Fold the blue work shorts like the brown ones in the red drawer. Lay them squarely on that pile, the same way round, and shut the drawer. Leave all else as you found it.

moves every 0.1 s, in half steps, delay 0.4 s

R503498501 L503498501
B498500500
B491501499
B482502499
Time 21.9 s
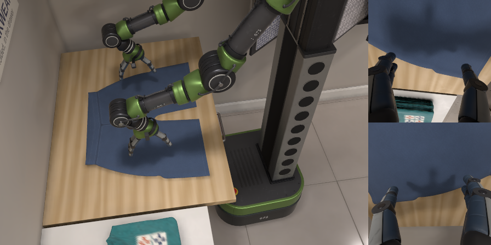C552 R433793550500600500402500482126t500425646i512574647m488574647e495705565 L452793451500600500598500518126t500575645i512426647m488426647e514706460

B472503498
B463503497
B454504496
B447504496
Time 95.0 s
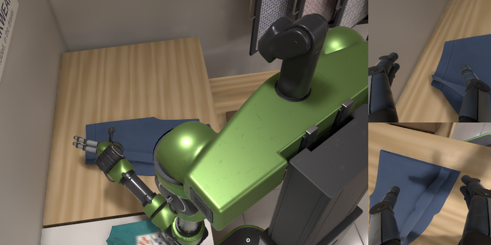C552 R492793449514596522545513412125t500429646i512570647m488570646e572774418 L398790459430535562566565537124t500571646i512431647m488431646e486774358

R490498513492490498500 L516498507479536539500
R491498512492490498500 L513498506479538539500
R491498512493490500500 L513498506478538537500
R491498512491490501500 L511496507478538537500
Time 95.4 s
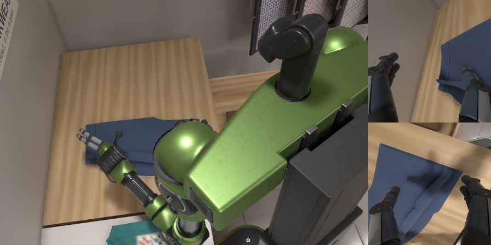C552 R491793451515597518550509414125t500429646i512570647m488570646e570774419 L400790460436529571556581518124t500571646i512431647m488431646e487774358

R491498512491490501500 L514496508478538537500
R491498512491490501500 L512496509477538535500
R491498512494490501500 L511498507477538535500
R493500511494490501500 L510498505476538534500
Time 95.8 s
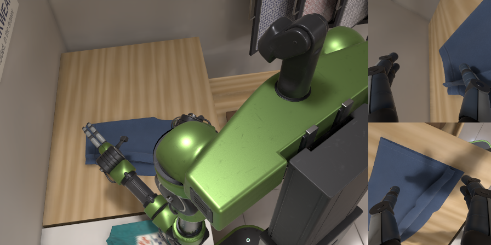C552 R489793453515598514555503416125t500429646i512570647m488570646e568774420 L403790462447524581538592498124t500571646i512431647m488431646e487774358

R494500513495490503500 L510498505476540534500
R494500513493490504500 L509498506476540534500
R494500513493488504500 L509500506476540534500
R493502511495488503500 L509502506475540532500
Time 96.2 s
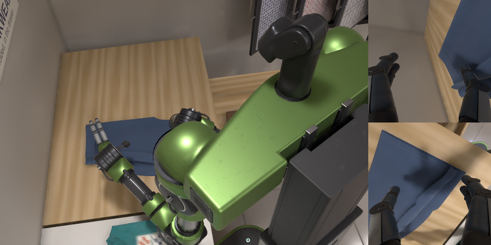C552 R486793456514599509560499420125t500429646i512570647m488570646e566773421 L405789463462526589513596477124t500571646i512431647m488431646e485774359

R493504511495490503500 L509502506474540530500
R493504511495490503500 L509502506474538530500
R493504511496490505500 L510504508474538530500
R495504510496490505500 L510504508474540530500
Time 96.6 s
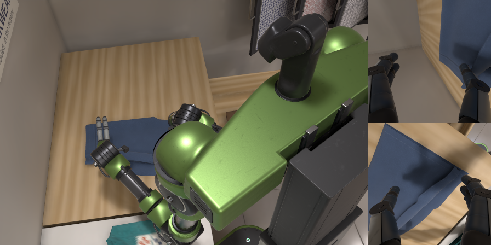C552 R485793458512599507564497423125t500429646i512570647m488570646e566773422 L406790464475532591491593465124t500571646i512431647m488431646e483773362

R495506510496490505500 L511506507473540528500
R496506512496490505500 L509504506473540528500
R493508511496490505500 L510506508472538527500
R493508511497490507500 L510508508470540528500
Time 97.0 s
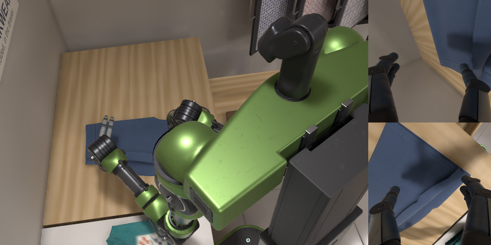C552 R483794460510599504570496428125t500429646i512570647m488570646e566773423 L408791466491544589463582456124t500571646i512431647m488431646e479773365

R493508511497490507500 L510508508470538528500
R495508510497490507500 L509510506469540526500
R495510510497492507500 L510510508469538526500
R495510510498492508500 L508510509469538526500
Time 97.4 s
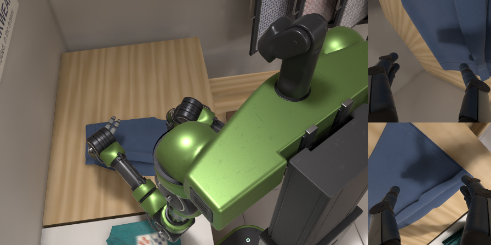C552 R482795462507600502574496433125t500429646i512570647m488570646e566773423 L410792467503557582440567456124t500571646i512431647m488431646e476771369

R495510510 L508510509468538524500
R495510510499494506500 L510512508468538524500
R495510510 L510512508467538523500
R495510510499496503500 L510512508467538523500
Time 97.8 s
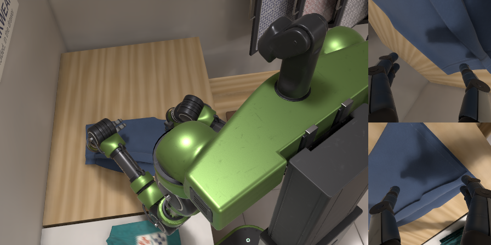C552 R480797464504600501578497437125t500429646i512570647m488570646e567773423 L411795468511572569422549461124t500571646i512431647m488431646e474770374

R495510508 L508510509467536523500
R495508508 L507510507466536521500
R496508505 L507510507466536521500
R497508507 L507510507466534521500
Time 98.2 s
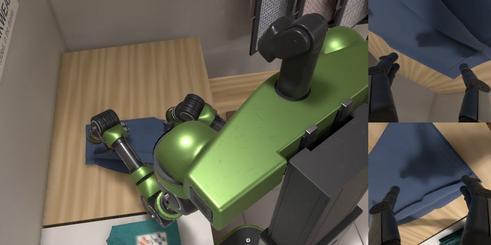C552 R479798465501600500579499439125t500429646i512570647m488570646e567773424 L412797469513583554410533471124t500571646i512431647m488431646e472768379

R498506504 L507508507468532520500
R499506506 L508508505470530516500
R498504504 L507506503473526514500
R498504504 L504504502477522512500
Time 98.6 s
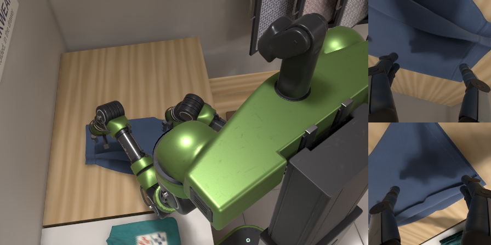C552 R478800467500600500580500440125t500429646i512570647m488570646e567773424 L413799470511594531402515489124t500571646i512431647m488431646e471766385

L504504502480518510500
R499502503 L504502502484514508500
L503502501490510506500
L504502500493506504500
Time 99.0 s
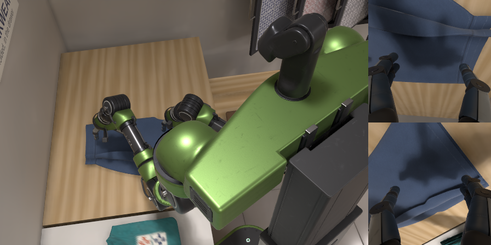C552 R477802468500600500580500440125t500429646i512570647m488570646e567773424 L414801471505599512400505505124t500571646i512431647m488431646e471764390

hold
hold
hold
hold
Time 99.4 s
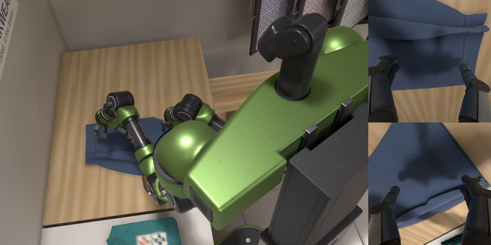C552 R477802469500600500580500440125t500429646i512570647m488570646e566773425 L414802471501600501401501514124t500571646i512431647m488431646e471762393

hold
hold
R499498498
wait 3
R502502499 L502500499
R502506499 L502504499
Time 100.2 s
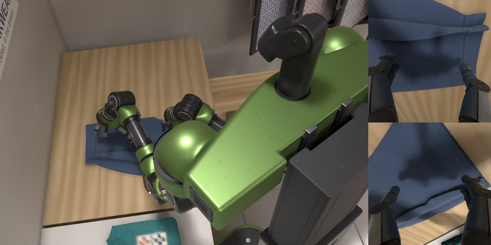C552 R477802469500600500580500440125t500429646i512570647m488570646e566773425 L414802471500600500401500515124t500571646i512431647m488431646e471762393

R503510498 L502510499
R503516498 L502516499
R502522496 L501520497
R501526497 L501526497
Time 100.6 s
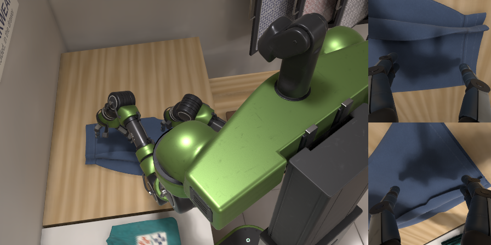C552 R477802469500600500580500440125t500429646i512570647m488570646e566773425 L414802471500600500401500515124t500571646i512431647m488431646e471762393

R501528497 L501528497
R502530496 L501530494
R504528491501498502500 L503526489
R504524483501496502500 L501522483
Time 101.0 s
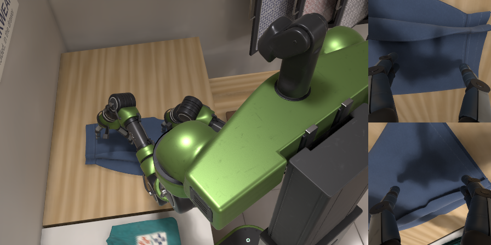C552 R477805468500600500580500440125t500429646i512570647m488570646e567773424 L414805471500600500401500515124t500571646i512431647m488431646e471762393

R504516472501492502500 L502516473
R504510465500490500500 L500508465
R505504459500488500500 L501504460
R504500457500488500500 L499500461
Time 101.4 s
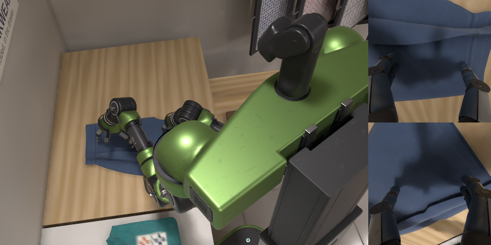C552 R477810468500600500580500441125t500429646i512570647m488570646e568773424 L414810470500600500401500515124t500571646i512431647m488431646e472763392

R504498457500490500500 L500500462
R504498457500490500500 L499498463
R506500456500490500500 L500498462
R506500456500488500500 L500498462
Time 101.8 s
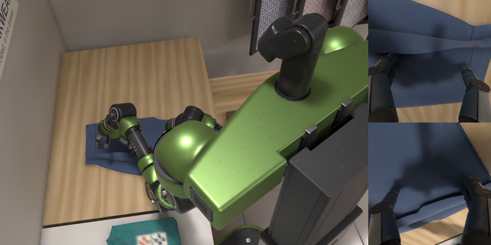C552 R478812462500600500584500445125t500429646i512570647m488570646e571774422 L414812465500600500401500515124t500571646i512431647m488431646e473765388

R506500456500488500500 L501498464
R504498457498488501500 L501500464
R504500457498490501500 L500500465
R503500456500490500500 L500500462
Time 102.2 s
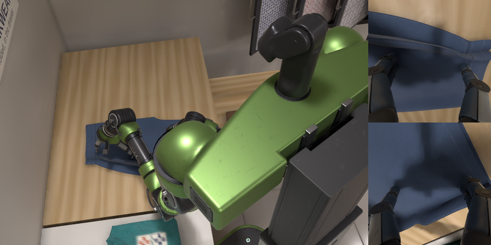C552 R478812455500600500587500450125t500429646i512570647m488570646e574774420 L414812459500600500401500515124t500571646i512431647m488431646e475767383

R505498455500490500500 L500498462
R506498452500490500500 L500498462
R507498454500490500500 L500498462
R506500452500492500500 L500498462
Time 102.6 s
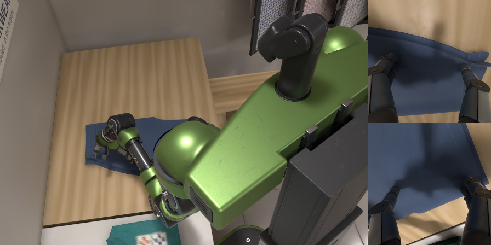C552 R479812449500600500590500456125t500429646i512570647m488570646e576774419 L414812454500600500401500515124t500571646i512431647m488431646e476769378

R505500455500492500500 L502500461
R505500455498490501500 L500498462
R506498456498490501500 L501500464
R505498459498490501500 L500498465
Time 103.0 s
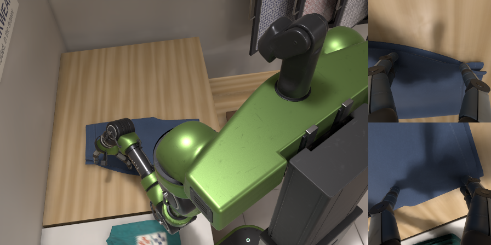C552 R479812441500600500592500461125t500429646i512570647m488570646e579774418 L414812448500600500401500515124t500571646i512431647m488431646e478771374

R506498464499492498500 L501498467
R504496469499494498500 L500494469
R503488475500494500500 L499486472
R504480479 L500480474
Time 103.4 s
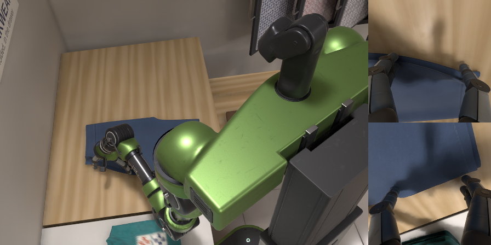C552 R480812433499600500594501467125t500429646i512570647m488570646e581775418 L414812441500600500401500515124t500571646i512431647m488431646e480772370

R504474483 L501474478
R503472486 L500472481
R503474489 L499474487
R502478492500498500500 L500478488
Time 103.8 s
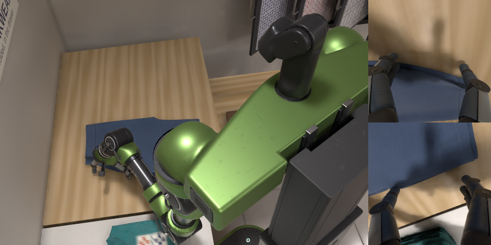C552 R481811429500600500595500470125t500429646i512570647m488570646e582775418 L413811436500600500401500515124t500571646i512431647m488431646e482773366

R501484494 L500484493
R502490496 L501488494
hold
hold
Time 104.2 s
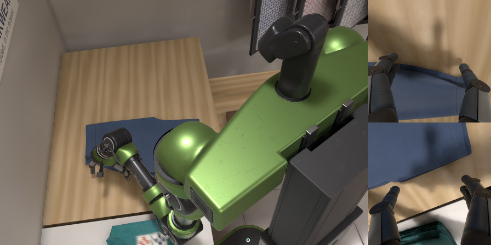C552 R481807426500600500596500471125t500429646i512570647m488570646e581775418 L413807433500600500401500515124t500571646i512431647m488431646e483773365

hold
R499496503500502500500t500504500i500496500m500495500 L500496500t500496500i500504500m500505500
R496492509t500511500i500488500m500488500 L498494501t500489500i500512500m500512500
R490484522500506500500t500511500i500488500m500488500 L493488504503500501500t500489500i500512500m500512500
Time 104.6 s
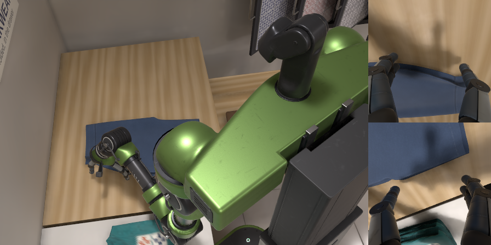C552 R481805425500600500596500472125t500429646i512570647m488570646e581775418 L413805432500600500401500515124t500571646i512431647m488431646e483773365

R483478534500508500500t500510500i500489500m500488500 L490482506506500499500t500489500i500511500m500512500
R474470549500512500500t500510500i500489500m500488500 L486474511509500499500t500490500i500511500m500512500
R467464560500514500500t500510500i500488500m500488500 L482468513509500499500t500489500i500512500m500512500
R460464569500518500500t500510500i500489500m500488500 L482468516509500499500t500490500i500511500m500512500
R458468573500518500500t500510500i500488500m500488500 L478470518511500498500t500490500i500512500m500512500
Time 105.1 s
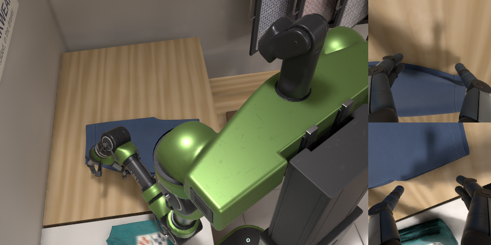C552 R480804428500600500595500470103t500439646i512559647m488559647e580775418 L412804433500600501401500515102t500561646i512442647m488442647e482773365

R455478572500516500500t500510500i500488500m500488500 L478474521511500498500t500489500i500512500m500512500
R453486573498514501500t500510500i500489500m500490500 L478480521511500498500t500489500i500511500m500505500
R451492573498512504500t500511500i500495500m500495500 L478486521t500490500i500505500m500505500
R449492574498510504500t500505500i500496500m500497500 L477492524504500500500t500495500i500504500m500504500
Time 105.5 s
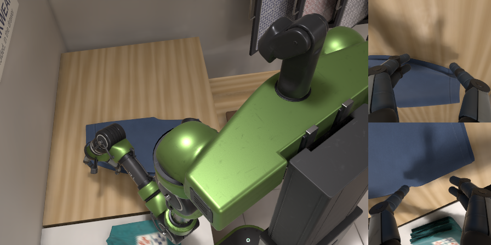C552 R475799436500600500593500463081t500449646i512547647m488547647e572774419 L410800435501600505401500515079t500550646i512453647m488454647e480772367

R448494572498510504500t500505499 L478496525503500501500t500498499m500503500
R445494571495510503500t500504499i500495500m500495500 L476498526t500493498i500507499m500507499
R444496570496510505500t500501500i500499500m500499500 L477498528t500499500i500501500m500501500
R442496571496510505500t500501500 L477498528
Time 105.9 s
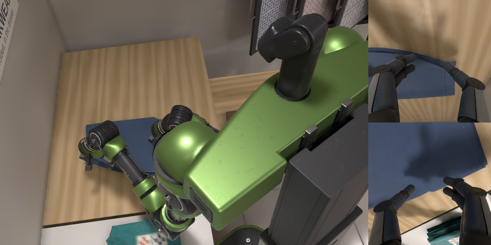C552 R466796450499600498589500454056t500463646i512535647m488535647e561772423 L405797439502599511401500515055t500536646i512465647m488464647e477771370

R441496569496510505500 L477498531
R438496571496510505500 L477498531t500501500
R437496569498510504500 L475498532
R434496569498510504500 L475498532
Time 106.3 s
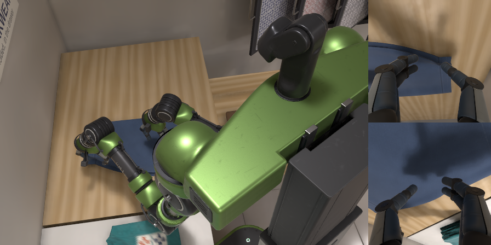C552 R456796462498600496586500450050t500466646i512532647m488532647e551769428 L401797443502599512401500515047t500533645i512469646m488469646e473770374

R435496566496510505500 L476498534
R436496563496508505500 L478496532
R443496556498508504500 L480496529
R453496545498506504500 L484496524
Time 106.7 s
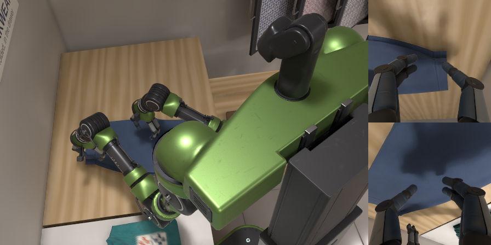C552 R445796473496600493583500445050t500466645i512533647m488533647e541764434 L396797449502599512401500515050t500534646i512468647m488467647e469768378

R468498532 L489498516
R479498520499504503500 L493498511
R490498511
hold
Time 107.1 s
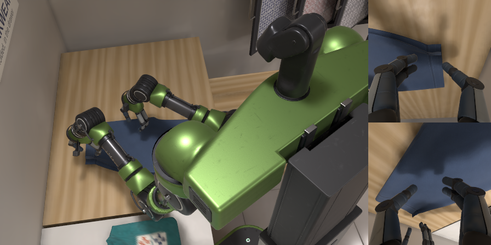C552 R435795482494599491581500441050t500466645i512533647m488533647e530756441 L393797454502599512401500515050t500534646i512468647m488467647e465765383

R501498502500500500500
hold
hold
hold
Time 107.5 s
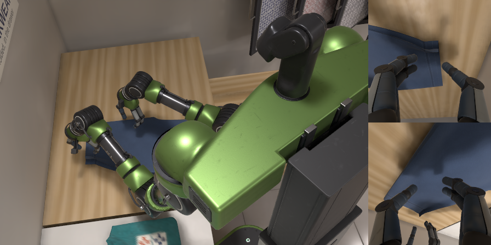C552 R430795487493599490579500439050t500466645i512533647m488533647e526752444 L391797456502599512401500515050t500534646i512468647m488467647e463764385

L503498501
R504498500 L504498502 B500500501
R506498501500502500500 L505498504500502500500 B500499503
R509498504 L506498506 B501498505
R510498505 L508496509 B501497506
R514498508500504500500 L510496513500504500500 B501497507
